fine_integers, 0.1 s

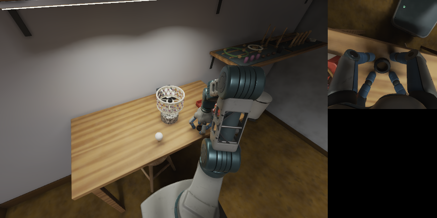R 440 -242 17, 0 0 -100, 38 92 0, 57, tips 0 -38 157, 38 0 157, 0 38 157, -38 0 157. Base. Head -18 45. Camera 17 138 698, 67 -22 -71, -31 -95 0
44003,-24171,1740,6123,30781,23,5743,0,-3825,15717,3828,0,15718,0,3819,15716,-3835,0,15719,0,0,0,-3127,7848

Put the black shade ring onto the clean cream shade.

44022,-24166,1659,6120,30762,11,5662,0,-3589,15722,3594,0,15722,0,3589,15721,-3605,0,15724,-1,0,0,-3131,7846
